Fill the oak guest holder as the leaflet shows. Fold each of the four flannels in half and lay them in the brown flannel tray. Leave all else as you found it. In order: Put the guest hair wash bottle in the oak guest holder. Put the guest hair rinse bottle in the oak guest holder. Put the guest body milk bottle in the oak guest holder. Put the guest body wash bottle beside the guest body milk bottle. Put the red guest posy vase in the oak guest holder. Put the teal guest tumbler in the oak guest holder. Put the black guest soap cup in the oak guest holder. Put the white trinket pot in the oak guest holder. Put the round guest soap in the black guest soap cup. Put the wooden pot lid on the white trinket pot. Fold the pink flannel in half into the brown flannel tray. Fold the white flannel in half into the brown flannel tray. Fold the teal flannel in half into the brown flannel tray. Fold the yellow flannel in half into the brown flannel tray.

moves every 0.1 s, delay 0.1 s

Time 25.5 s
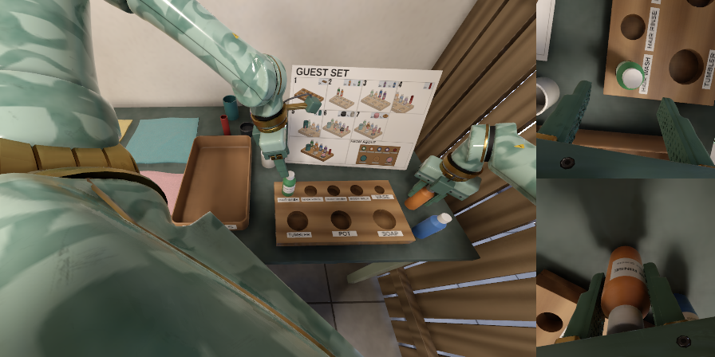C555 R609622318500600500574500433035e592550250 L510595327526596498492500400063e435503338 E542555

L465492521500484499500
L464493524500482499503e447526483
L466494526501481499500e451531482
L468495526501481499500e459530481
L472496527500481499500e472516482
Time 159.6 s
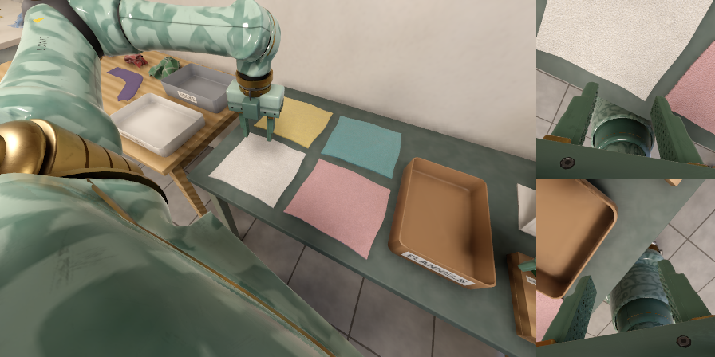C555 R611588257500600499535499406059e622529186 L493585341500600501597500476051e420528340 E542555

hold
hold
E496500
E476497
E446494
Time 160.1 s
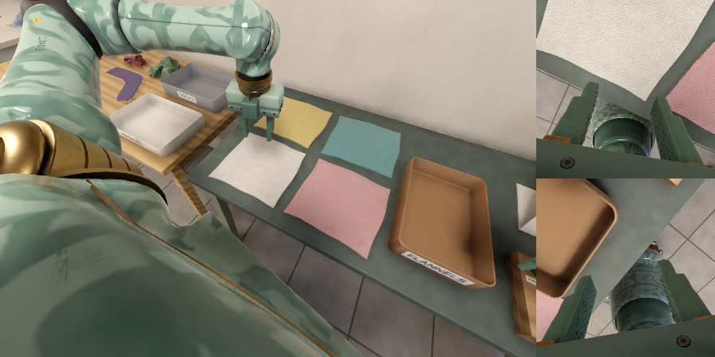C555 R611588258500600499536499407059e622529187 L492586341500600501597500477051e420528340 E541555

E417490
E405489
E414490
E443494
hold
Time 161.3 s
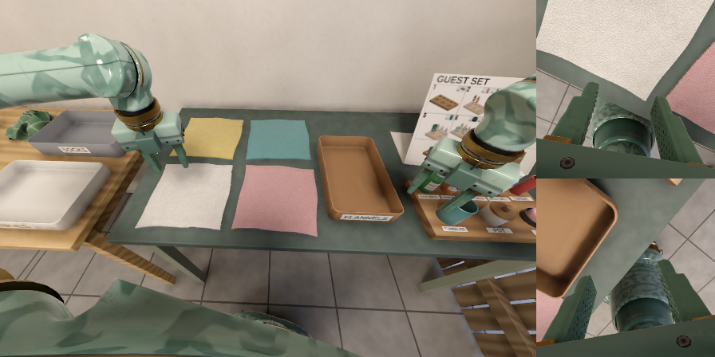C552 R586589305500600499574499433059e628530247 L442587325500600501597500523051e379529290 E514552

R479502502501495501500 L518506513500503500500
R471503503500494500500 L525509518500504500503
R462505503500492500500 L531512522500505499500
R456506504500490500497 L536514526500506499500
R452507504500488500500 L540515527500507500500
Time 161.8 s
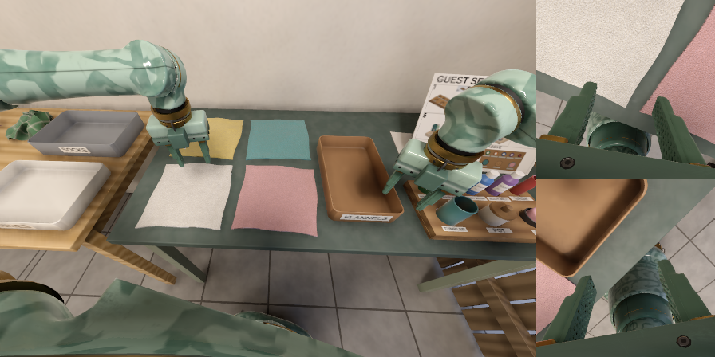C552 R571591307500600500581500442058e624531255 L455591334500600500599500516054e388528301 E514552

R449507505500488500500 L542517528501507500500
R448508505500488501500 L542518527501507499500
R447509504501488501500 L542518525501507499503
R449510504501489501500 L540518520501506499500
R453510504500490501500 L537519516501505500500
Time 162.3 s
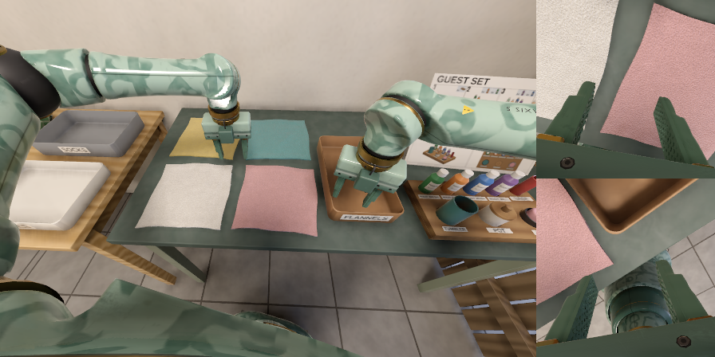C552 R544595309500600500592500461056e609532273 L476601348500600499600500504057e410532315 E514552

R458511504500490501500 L536522513501505500500
R462514503500491501500 L537525511501505499500
R464520503501492500500 L538528509501505499500
R464526503501493500500 L539530508501504499500
R464531503500493501500 L536529507501504500500
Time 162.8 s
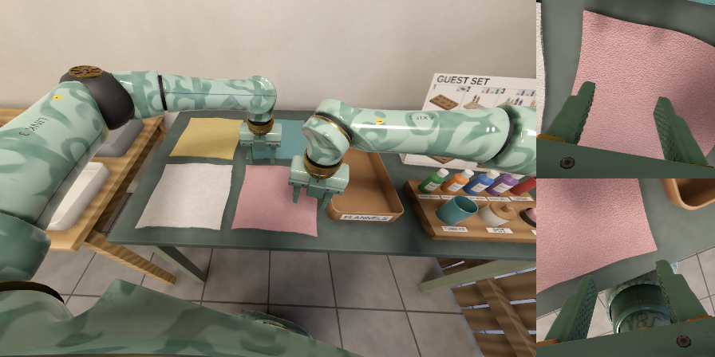C552 R523604311501600500597499477056e591537285 L496614354500600500600500495057e431541321 E514552

R465534503500493501500e467526510 L532526506500503500500
R469534503501493500500e469526507 L523519505501503500500
R474531502501494500500 L515513503501502499500
R480523502501496501500 L507506501
R487515501501497501500
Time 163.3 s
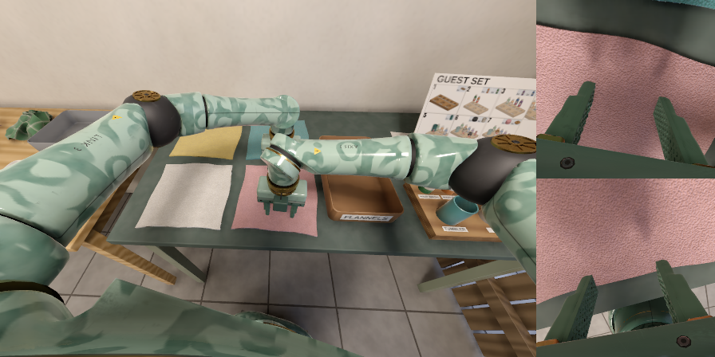C552 R506621313500600500599500489056e574549290 L509625356500600500600500490057e449550320 E514552

R494508500
R499502500500500500500
hold
L500500500
hold
R500500500
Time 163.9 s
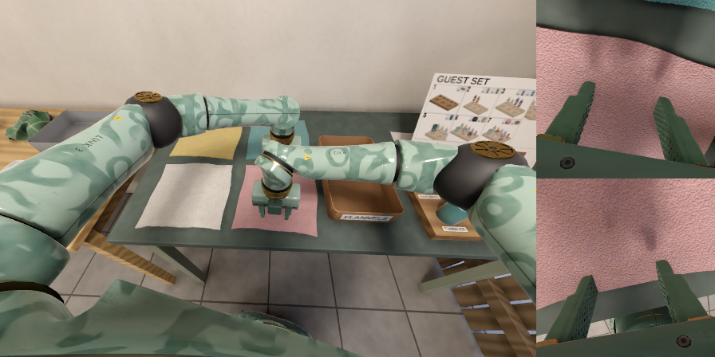C552 R504624313500600500600500490056e570551290 L509625357500600500600500490057e449551320 E514552

R500505500 L500504499
R501509499 L500509499
R501511499 L500511500
R501511499 L500510500
R500511499 L500510499
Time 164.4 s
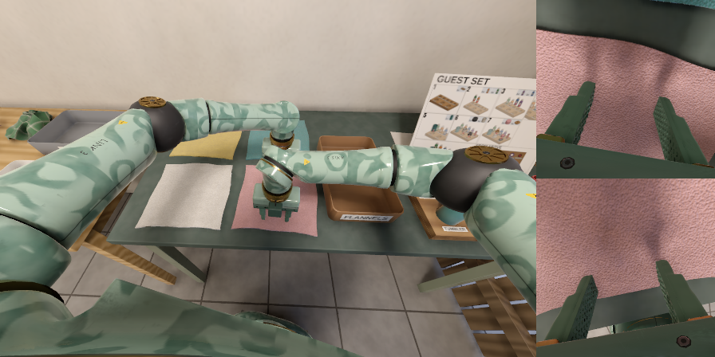C552 R504628313500600500600500490056e570553290 L509629357500600500600500490057e450553320 E514552

R500510499 L500509499
R500507500 L500507500
R500505500 L500505500
R500504499 L500504500
R500504499 L500503500
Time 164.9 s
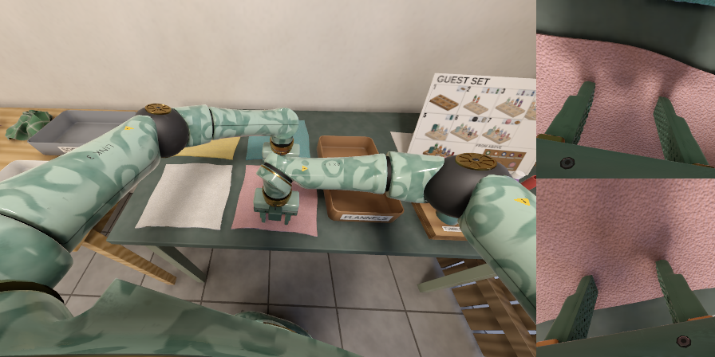C552 R505632313500600500600500490056e569556289 L509633357500600500600500490057e451556319 E514552

R500504499 L500503500500500500497
R500504499 L500503500500500500509
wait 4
R500503499
R500502499500500500494 L500502500500500500495
hold
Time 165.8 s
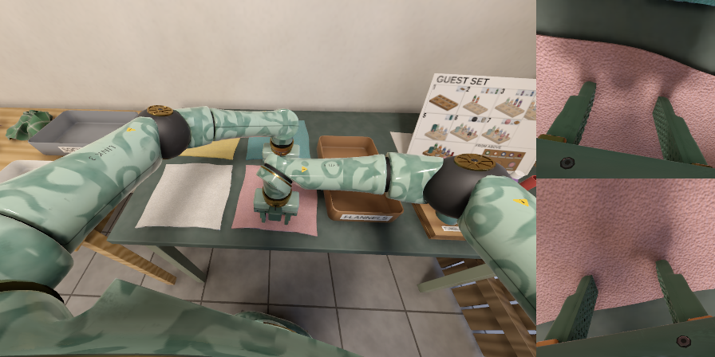C552 R505632314500600500600500490056e569556289 L509634357500600500600500490055e452556319 E514552

hold
hold
R501502499499500500493 L500502499500500500493
hold
hold
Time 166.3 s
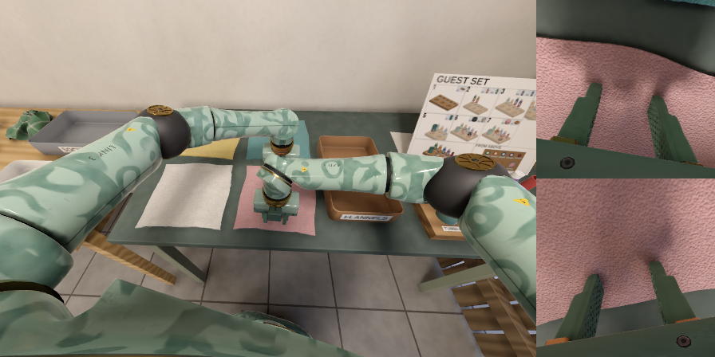C552 R505632314500600500600500490045e569556289 L509634357500600500600500490044e452556319 E514552

R501502499500500500493 L500502499500500500493
hold
hold
R500502500500500500494 L500502500500500500494
hold
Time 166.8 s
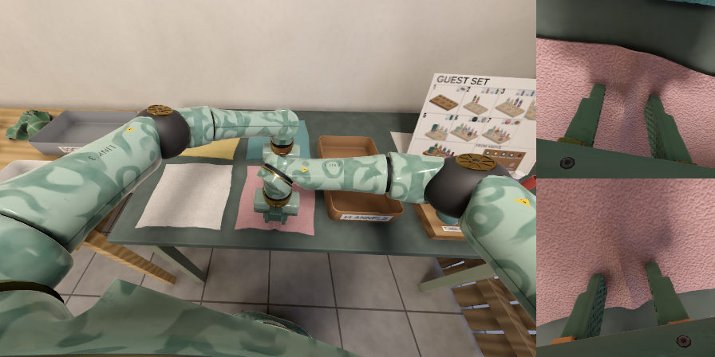C552 R505632314500600500600500490039e570556289 L509634357500600500600500490038e451556319 E514552

R500502500500500500493 L500502500500500500493
hold
R500502499500500500493 L500502499500500500494
hold
L500502499500500500497
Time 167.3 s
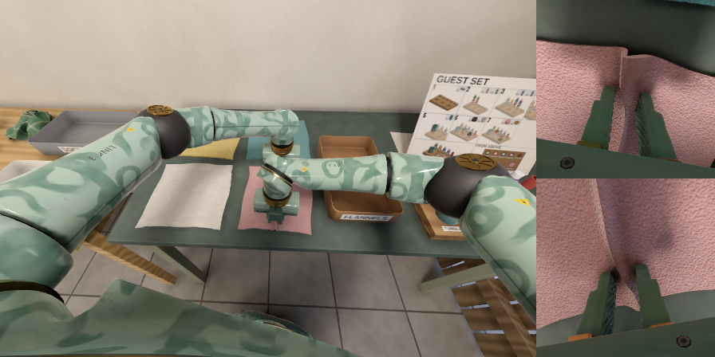C552 R505632314500600500599500490021e570556289 L509634357500600500600500490021e451556319 E514552

R500502499499500500493 L500502500500500500493
hold
hold
hold
R500502500500499500494 L500502500500500500494
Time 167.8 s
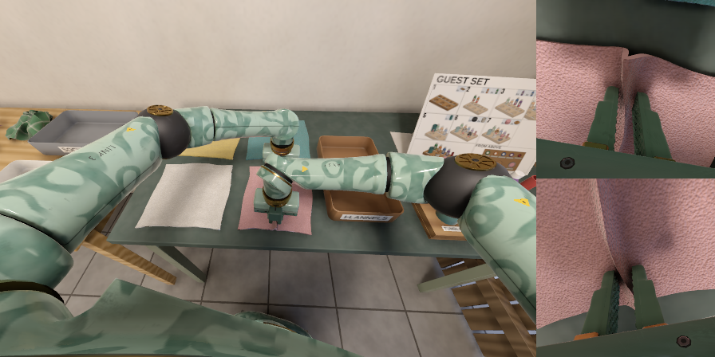C552 R505632314500600500599500490014e569556289 L509634357500600500600500490015e452556319 E514552

hold
R500502500500500500500 L500502499500500500497
hold
R500502500500500500497 L500502499500500500497
hold
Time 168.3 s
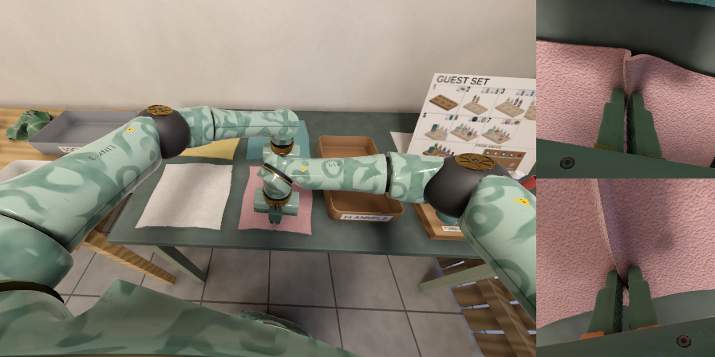C552 R505632314500600500600500490005e569556289 L509634357500600501600500491004e451556319 E514552

hold
hold
R500502500500500500497
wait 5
R500499500 L499499499
R500496500 L499496499
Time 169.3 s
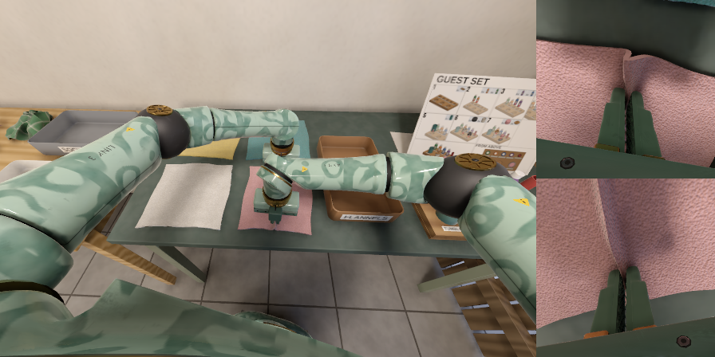C552 R505632314500600500600500490004e569556289 L509634357500600501600500491004e451556319 E514552

R500491499 L500491500
R500486499 L500486500
R500482499 L500482499
R500480500 L499479499
R500476500 L500476499
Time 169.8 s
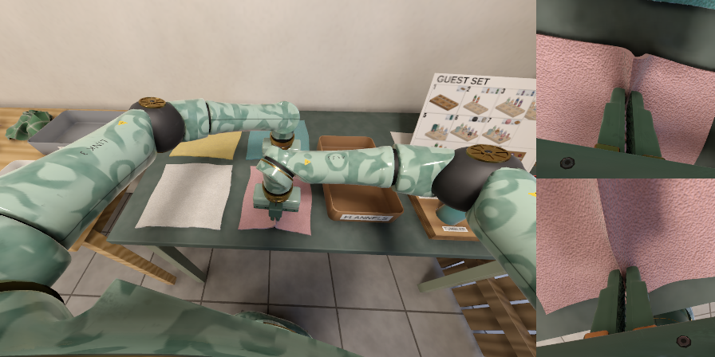C552 R505626313500600500600500490004e570553290 L509627357500600501600500490004e450553320 E514552

R501473500 L500473500
R500471499e503485501 L500472499e497481503
R500471500e503486501 L500471500
R500472500 L500471500
R500472500 L500471499
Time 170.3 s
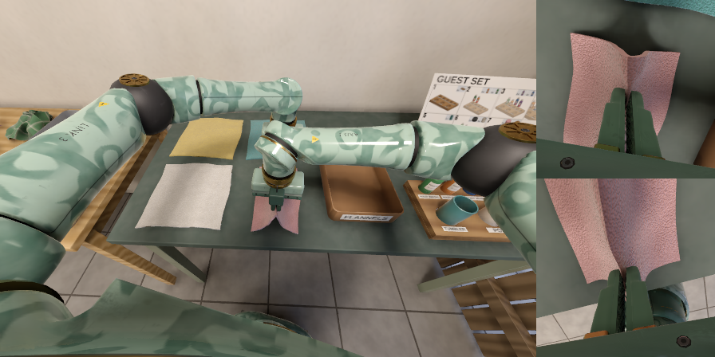C552 R505613313500600500600500490004e572545291 L509615357500600501600500491004e447544321 E514552

R500474499 L500474499
R500477499 L499477499
R500481500 L499481500
R500485500 L500485500
R500489499 L500489500
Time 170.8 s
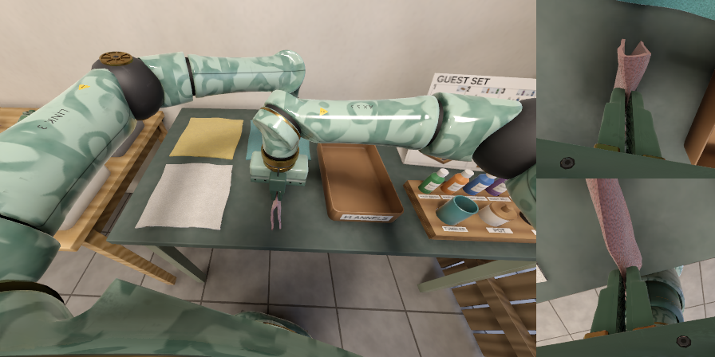C552 R505600313500600500600500490004e573536291 L509602357500600501600500490004e446537322 E514552

R500492499 L500492499
R500495500 L500495499
hold
hold
hold
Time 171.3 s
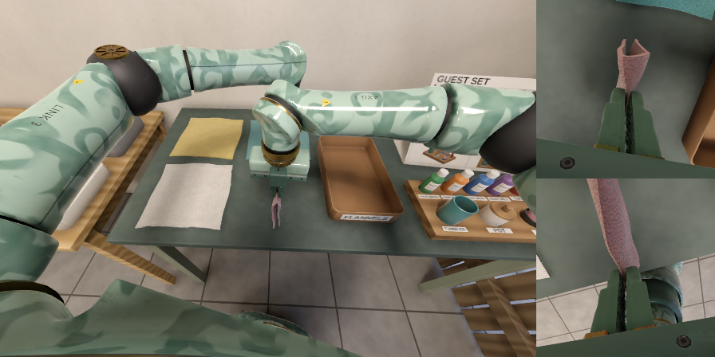C552 R505596313500600500600500490004e573534291 L509598357500600500600500490004e446535322 E514552

hold
hold
R499500499
hold
hold
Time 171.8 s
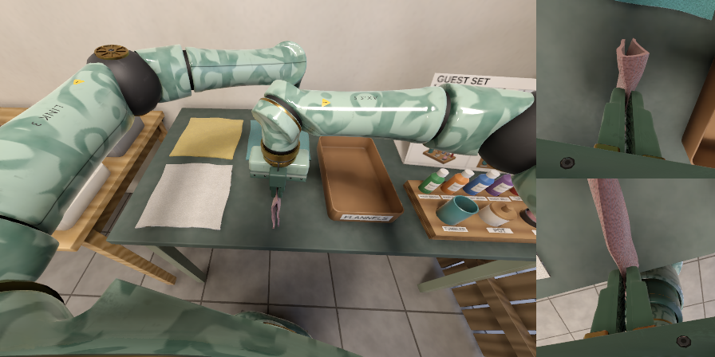C552 R505597313500600500600500490004e573534291 L509598357500600500600500490004e446535322 E514552

R500500499
hold
hold
hold
hold
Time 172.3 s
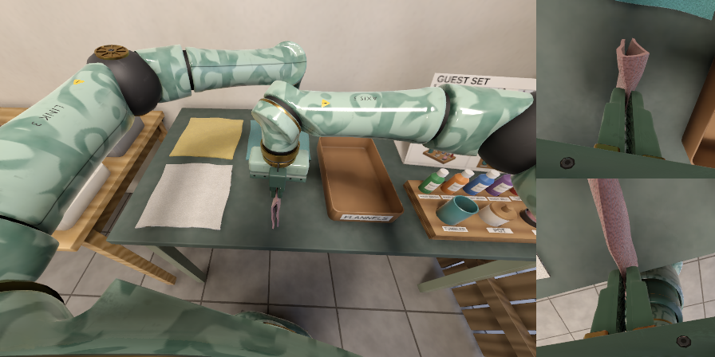C552 R505597313500600500600500490004e573534291 L509598357500600500600500490004e446535322 E514552

hold
hold
hold
hold
hold
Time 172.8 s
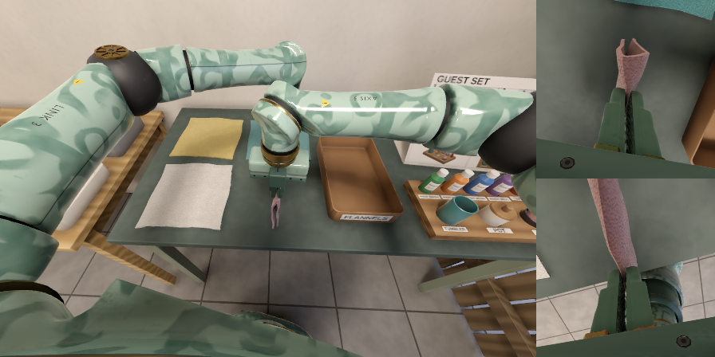C552 R505597313500600500600500490004e573534291 L509598357500600500600500490004e446535322 E514552

hold
hold
hold
hold
hold
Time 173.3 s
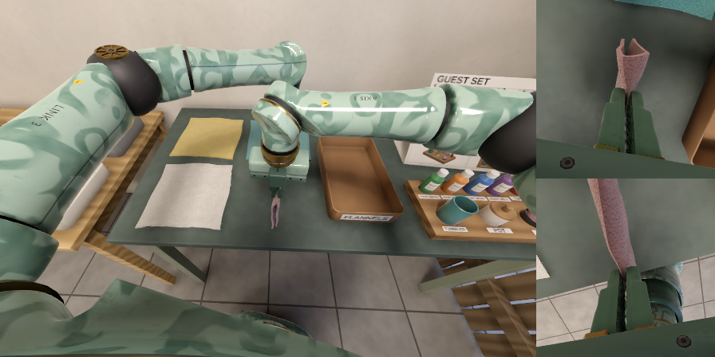C552 R505597313500600500600500490004e573534291 L509598357500600500600500490004e446535322 E514552

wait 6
R504496499500500498500 L504496499499500498500
R509492499499500496500 L508492499499500496500
R516487499499499493500 L514488498499500494500
R521485498499499491500 L520485498499499492500
R524486498499499490500 L523486498499499490500
R525488498499499490500 L524488498500499490500
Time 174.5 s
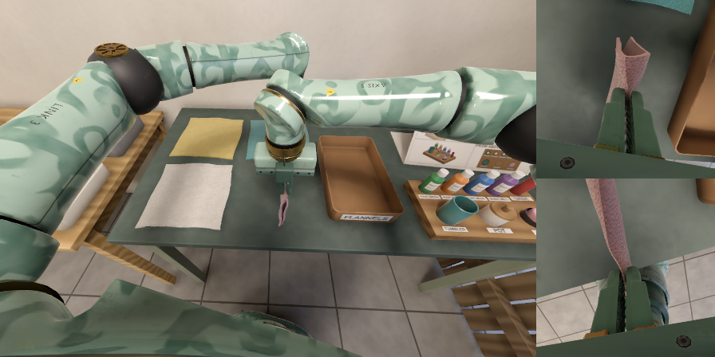C552 R509593313507600499599493491004e574528290 L513595356506600499599493490004e447534321 E514552

R526492497499499490500 L524492498500499490500
R527496497499499490500 L525495497499499490500
R530498497499499489500e506489496 L528497497499499489500
R532498498499498488500e505489496 L530498497499498488500
R533498497499498488500e505490496 L531498497499498488500
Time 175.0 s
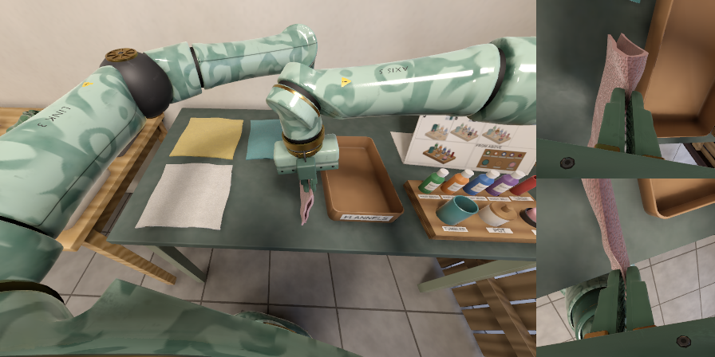C552 R525589312526597498596474493004e577520288 L528590355526597498596474493004e451536321 E514552

R532497497499499489500 L530498498500499489500
R529498497500499490500 L528498498500499490500
R526498498500499491500 L524499498500499491500
R518499499500499493500 L518499498500499493500
R511499499500500495500 L511499499500499495500
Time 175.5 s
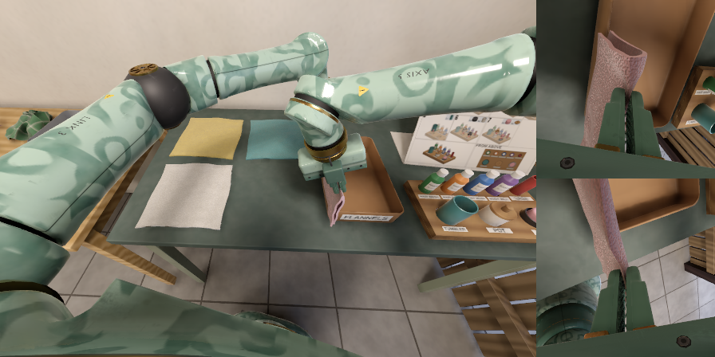C552 R541588311543590498590457496004e580515285 L543590354543590497590457496004e456541320 E514552

R506499499 L505499499
R502499499
hold
hold
hold
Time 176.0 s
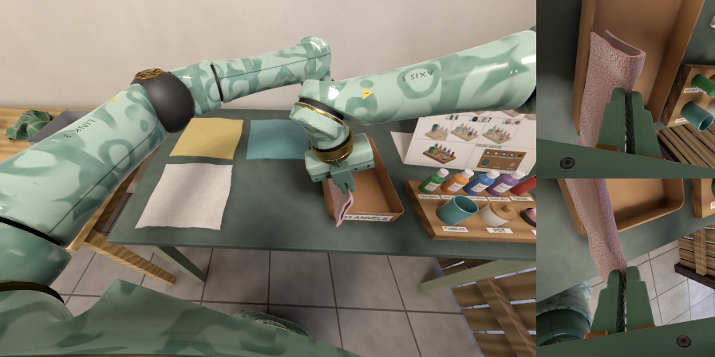C552 R544588311547588498588453496004e580514285 L546589354547588498588453496004e457542320 E514552

B502497500
B506494500
B510490500
B513486500
L501500500 B516482501
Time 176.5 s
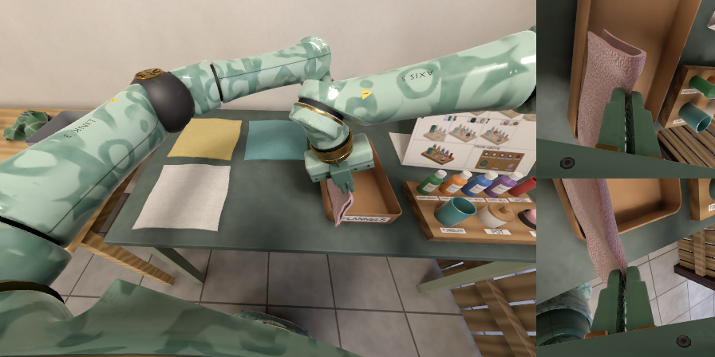C552 R544588311547588498588453496004e581514285 L546589354547588498588453496004e457542320 E514552

B518480501
B520477500
B521476500
B522475500
B523475500
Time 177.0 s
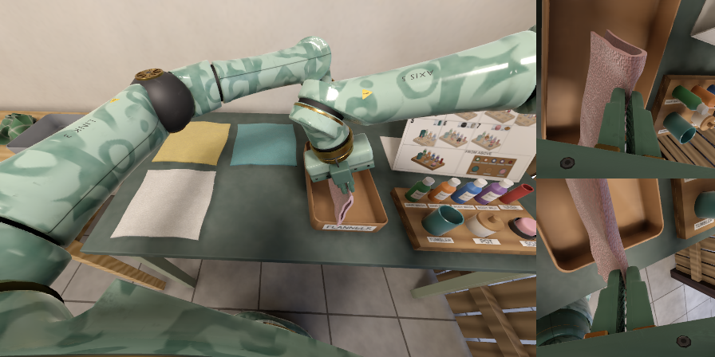C552 R544588311547588498588453496004e580514285 L546589354547588498588453496004e457542320 E514552

B523475500
B522476501
B520478501
B517481500
B514484500
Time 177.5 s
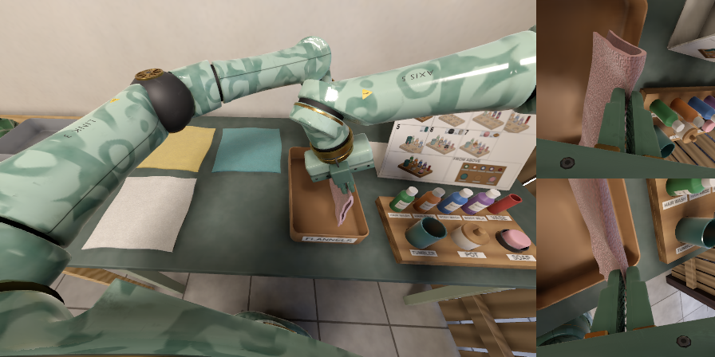C552 R544588311547588498588453496004e580514285 L546590354547588498588453496004e457542320 E514552

B512487500
B509490500
B505494500
hold
hold
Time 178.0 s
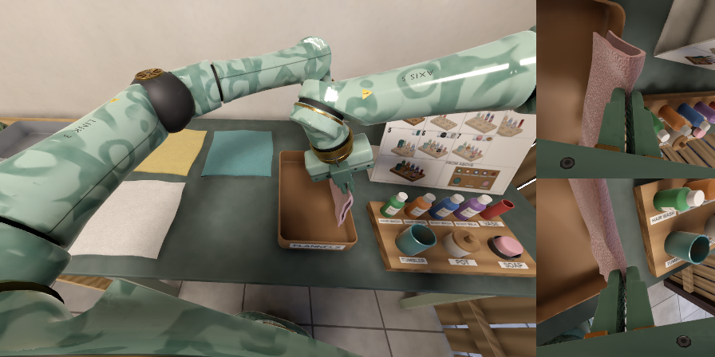C552 R544588311547588498588453496004e580514285 L546590354547588498588453496004e457542320 E514552

hold
hold
hold
hold
hold
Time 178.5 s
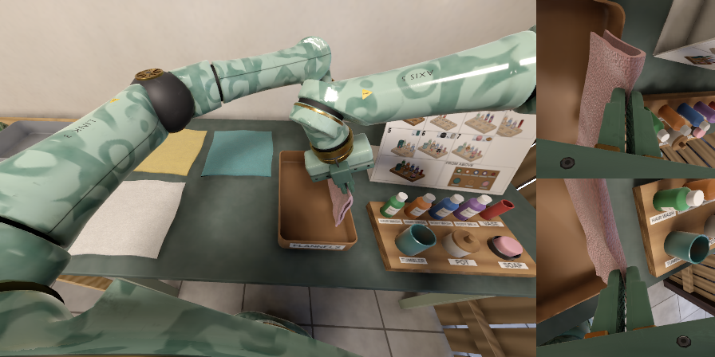C552 R544588311547588498588453496004e580514285 L546590354547588498588453496004e457542320 E514552

hold
R501504499 L501504499
R503510498 L503510499
R504517498 L505517498
R505521498 L506520498
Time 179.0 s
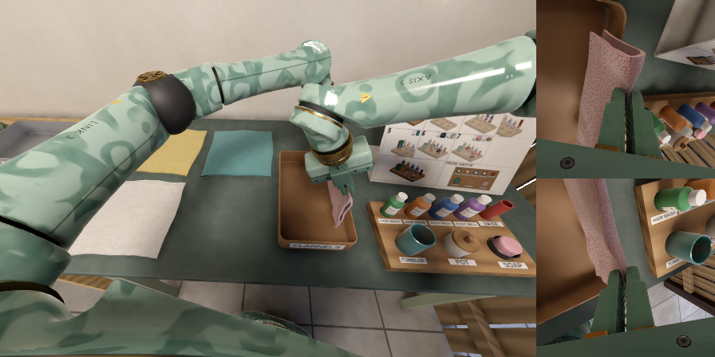C552 R544589311547588498588453496004e581515285 L546591354547588498588453496004e458543320 E514552

R504523498 L505523499
R503522498 L503522499
R499521499 L499520499501500499500
R495518500500500499500 L495518500
R490517500 L491517500500500498500
